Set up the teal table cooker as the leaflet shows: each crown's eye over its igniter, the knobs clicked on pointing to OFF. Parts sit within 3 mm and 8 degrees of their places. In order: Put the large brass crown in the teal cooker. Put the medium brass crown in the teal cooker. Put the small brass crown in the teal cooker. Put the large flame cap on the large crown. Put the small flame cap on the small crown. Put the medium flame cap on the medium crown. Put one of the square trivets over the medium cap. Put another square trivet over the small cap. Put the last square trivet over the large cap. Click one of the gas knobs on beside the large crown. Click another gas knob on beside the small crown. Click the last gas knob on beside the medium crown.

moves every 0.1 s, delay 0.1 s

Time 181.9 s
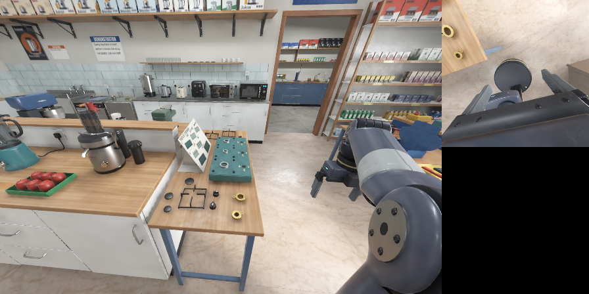C530 R593600335500600500599500488110e549535264 E507530

hold
B501499501
B502495505
B505489510
B508483515
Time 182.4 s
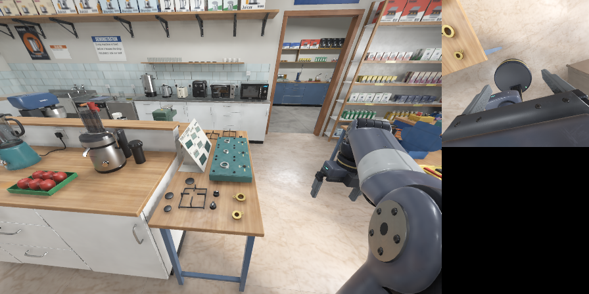C530 R593599335500600500599500488110e549535263 E507530

B511478520
R501500500 B513473525
B515469529
B517464533
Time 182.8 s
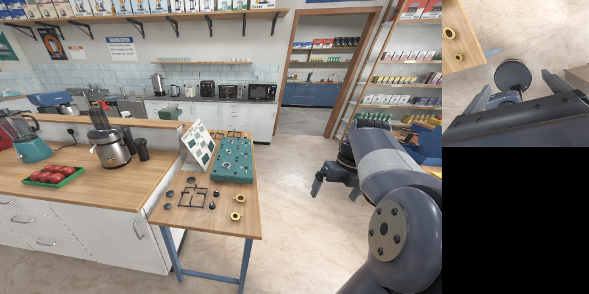C530 R593599335500600500599500488110e547535263 E507530

B520459537
B523455542
B525452545
B527448548
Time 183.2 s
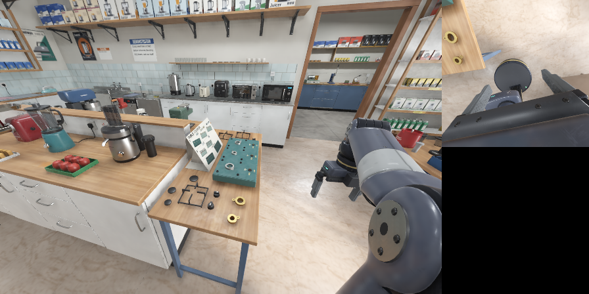C530 R593599335500600500599500488110e547535263 E507530

B528446551
B529444553
B531441555
B533438558
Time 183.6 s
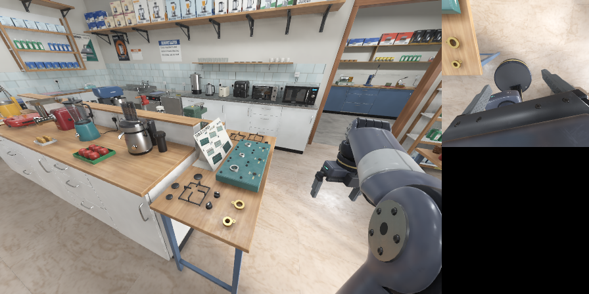C530 R593599335500600500599500488110e546535262 E507530

B533437559
B534436561
B534435562
B534435560
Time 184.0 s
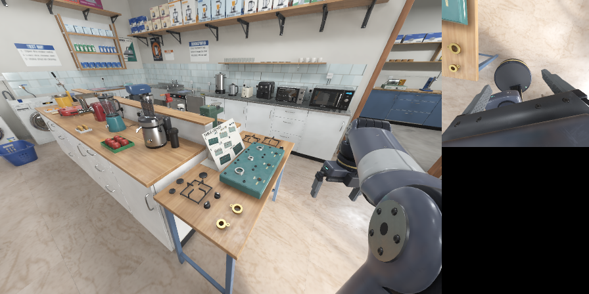C530 R593600335500600500599500488110e545535262 E507530

B534435561
B534437560
B532439558
B531439556
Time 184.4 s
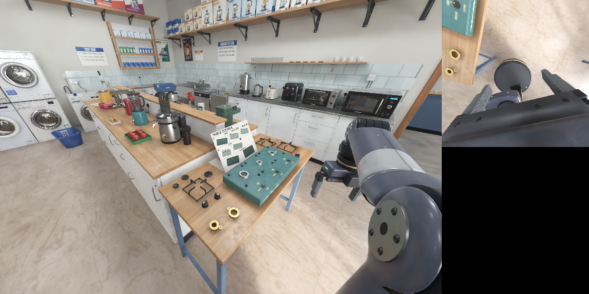C530 R593599335500600500599500488110e546535262 E507530

B531441555
B530444553
B528446551
B525450546
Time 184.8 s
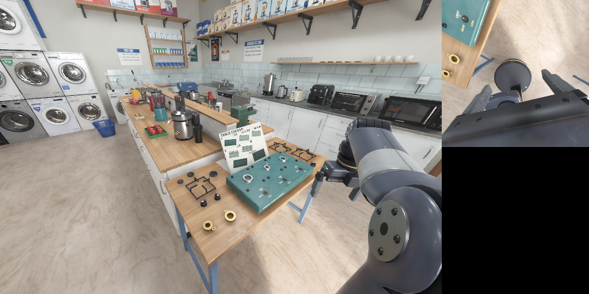C530 R593600335500600499599500488110e546535262 E507530

B524453544
B522457540
B520460537
B517466532
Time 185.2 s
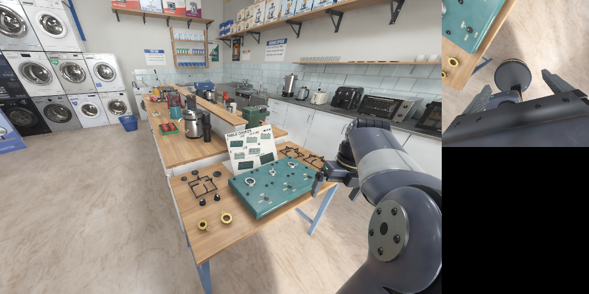C530 R593600335500600499599500488110e547535263 E507530

B514471528
B512475523
B510480518
B507485514
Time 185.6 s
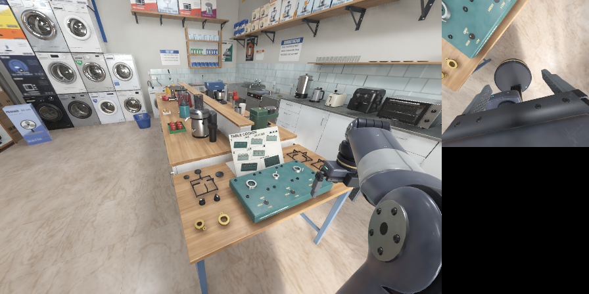C530 R593599335500600499599500488110e548535263 E507530

B504491508
B502496503
B502496502
B505491505
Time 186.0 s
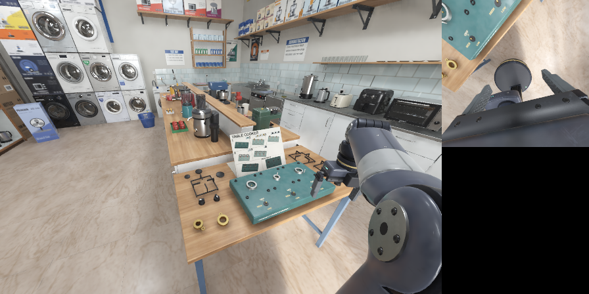C530 R593600335500600499599500488110e549535263 E507530

B509484510
B514477514
B518471518
B521465521
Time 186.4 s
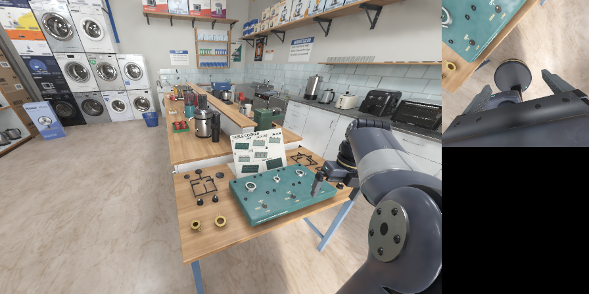C530 R593599335500600500599500488110e548535263 E507530

B524460524
B527456527
B531450531
B534446533
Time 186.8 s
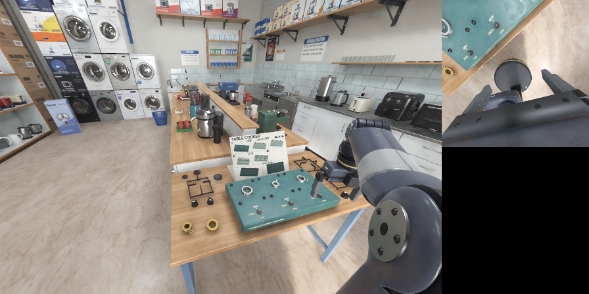C530 R593599335500600500599500488110e546535262 E507530

B535445534
B536442536
B537440537
B537440537
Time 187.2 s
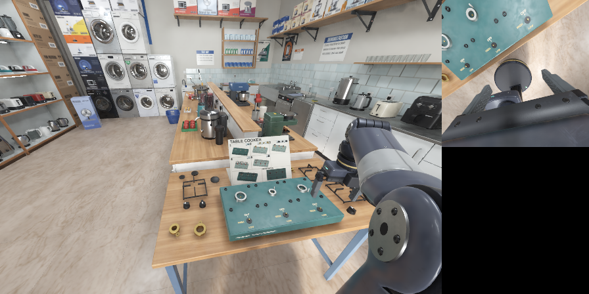C530 R593599335500600500599500488110e546535262 E507530

B537442536
B536442536
B535443535
B533447533
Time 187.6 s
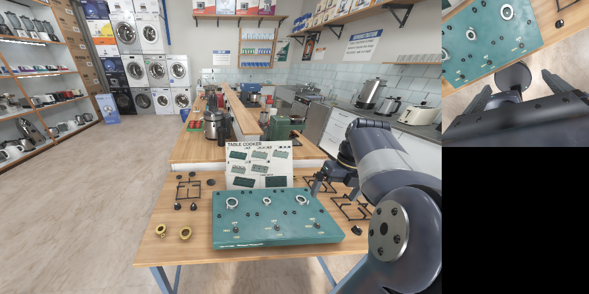C530 R593600335500600499599500488110e545535262 E507530

B532449531
B528454528
B526458526
B523463523
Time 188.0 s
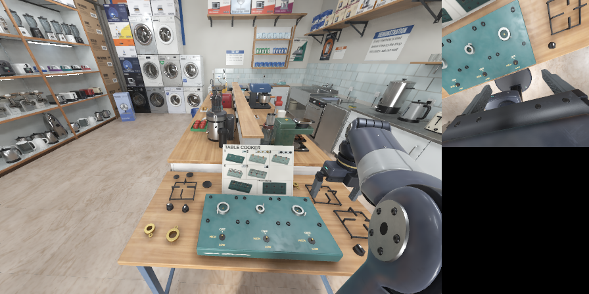C530 R593600335500600499599500488110e546535262 E507530

B519469519
B514475515
B510482511
B507489507
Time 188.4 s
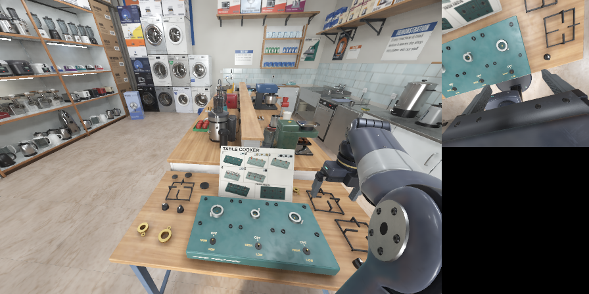C530 R593600335500600499599500488110e547535263 E507530

B503495503
hold
hold
hold
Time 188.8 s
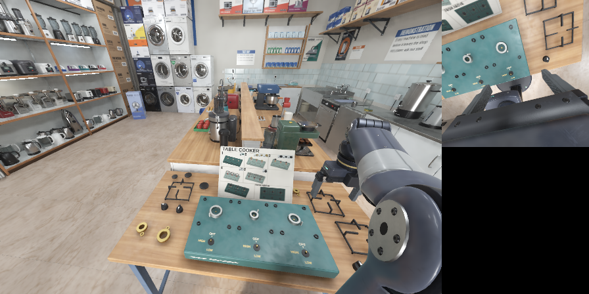C530 R593599335500600500599500488110e549535264 E507530

hold
E499502
E495519
E487548
E480576
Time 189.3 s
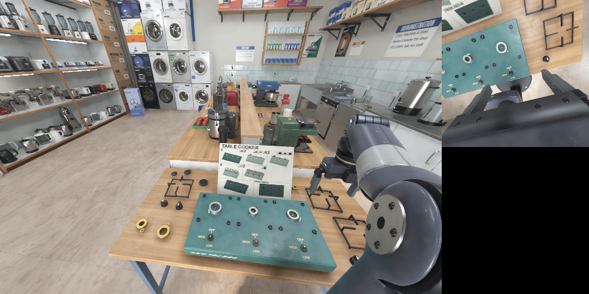C532 R592599337500600500599500489110e548534264 E506532

E476588
E479579
E486550
hold
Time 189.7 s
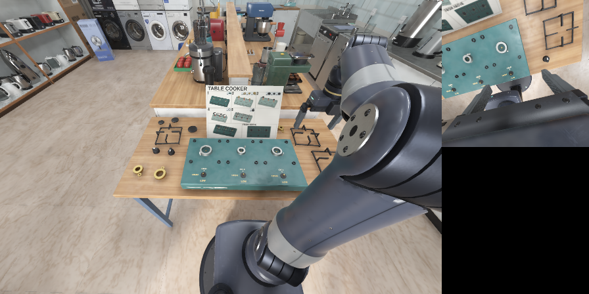C552 R581591348500600500600500499110e545527272 E501552

hold
hold
hold
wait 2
R491503499500500500464
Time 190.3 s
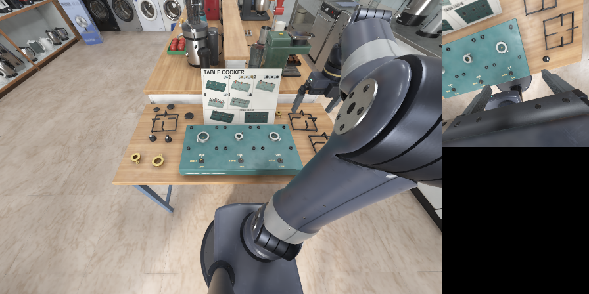C555 R579590350500600500600500500110e544526273 E500555

R481506498
R467510497
R457514497
R451516496
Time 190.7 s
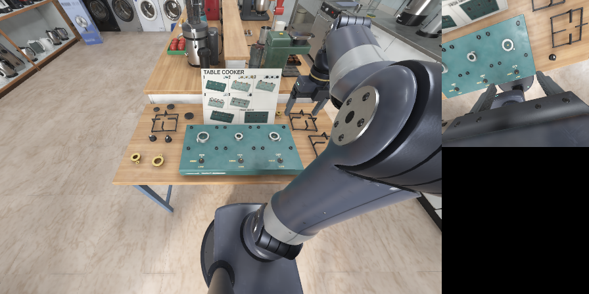C555 R569594349500600499600500500083e542525270 E500555

R448517496500501501500
R448517496
R449517496
R449516496
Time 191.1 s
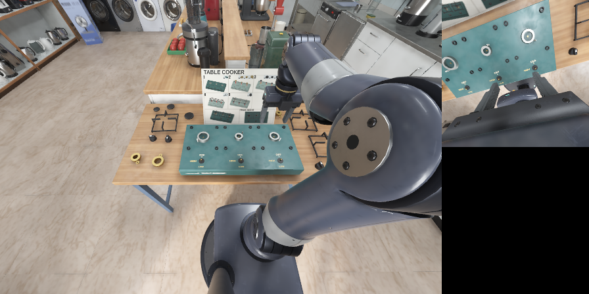C555 R546601347501600499600499499074e539525265 E500555

R449516497
R448517497500501501500
R448518496
R447517496
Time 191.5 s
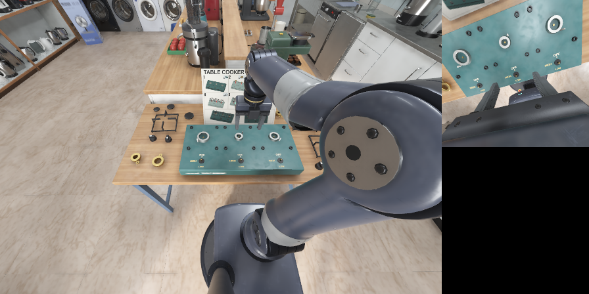C555 R524609346501600499600499499074e538525266 E500555

R447517497
R448517497501501501500
R448517496
R449517496500501501500
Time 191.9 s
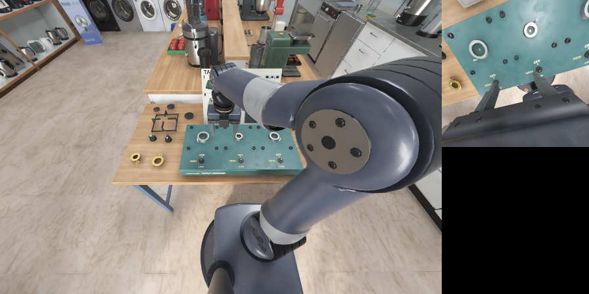C555 R501616344501600500600499498074e534526272 E500555

R448517497
R448517497
R447517497
R448517497500501501500
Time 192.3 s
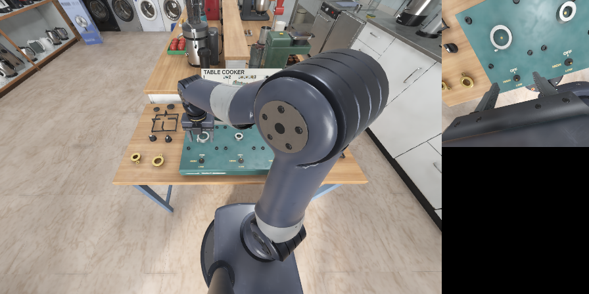C555 R478624343501600500600499497074e525528280 E500555

R448517497
R449517497
R449517497
R448517496
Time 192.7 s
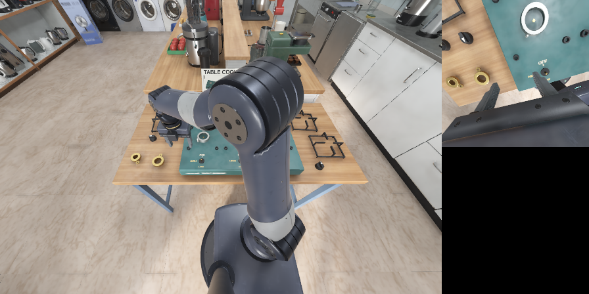C555 R455632341501600500600499496074e511533288 E500555

R450516496500501501500
R449517497
R452516497
R462514497
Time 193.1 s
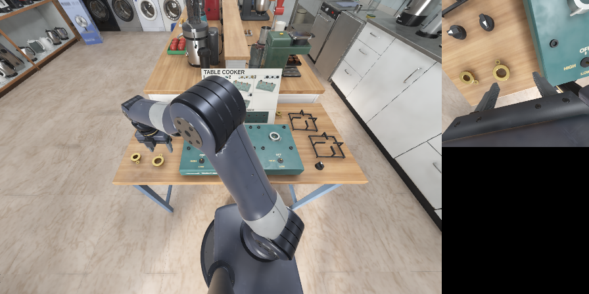C555 R432639340501600500600499495074e496542293 E500555

R476511498
R488509500
R497506500
R501504500
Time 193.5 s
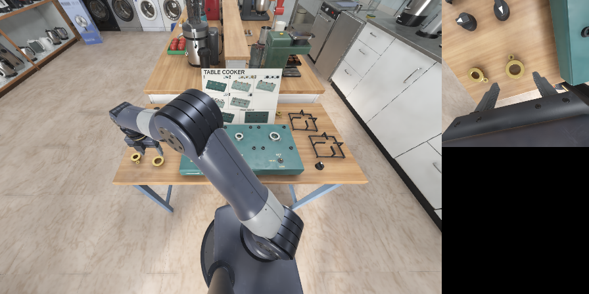C555 R423644339500600500600500495074e487550296 E500555

R501502500
hold
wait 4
R502498499
hold
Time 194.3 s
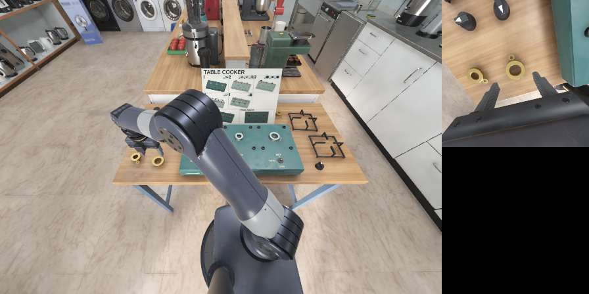C555 R423645339500600500600500495074e487550296 E500555

hold
hold
R501506500
R501514501
R501523502500501500500
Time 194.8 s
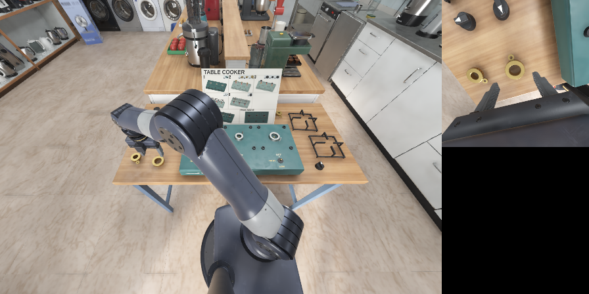C555 R423646339500600500600500495074e486550296 E500555

R501529502
R501527501
R501521500
R501515499
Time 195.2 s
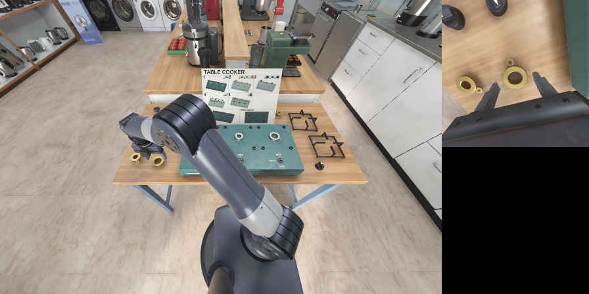C555 R423658340500600500600500494074e483555299 E500555

R501511499
R500505499
hold
R501499500
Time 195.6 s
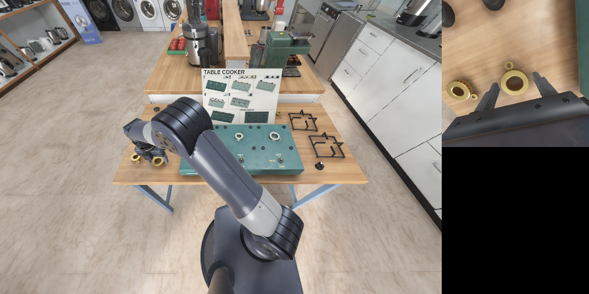C555 R423663340500600500600500495074e482557300 E500555

hold
R501499500500500500460
R501499499500500500460
R501499499500500500460
R501499499500500501460
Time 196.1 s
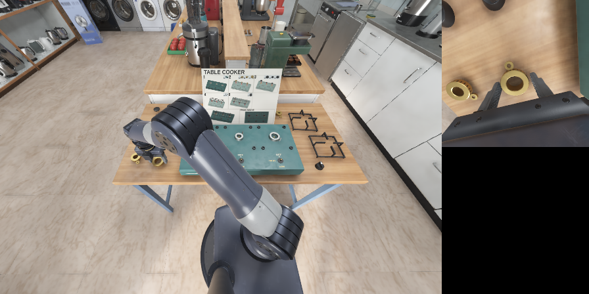C555 R423663340500600500600500495060e482557300 E500555

R501499500500500501460
R501499500500500500490
R500499500500500500490
R500499499500500500490
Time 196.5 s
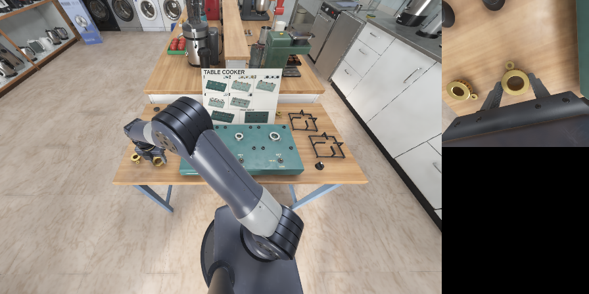C555 R423663340500600500600500495057e482556300 E500555

hold
hold
R501499500
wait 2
R501490500
R501480500500498500500
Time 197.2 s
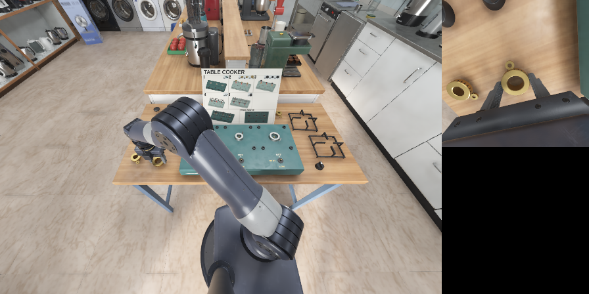C555 R423663340500600500600500494057e482557300 E500555

R501469499501489500500
R503463499500479500500
R508465502500475500500
R514473506500475500500
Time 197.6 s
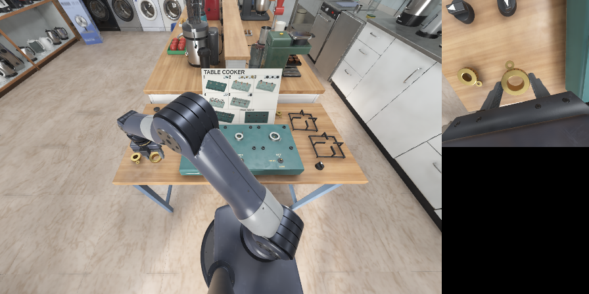C555 R424651340500600500599500511057e486552297 E500555

R522479510500471500500
R529484513500467500500
R532487515500464500500
R532489515501463500500
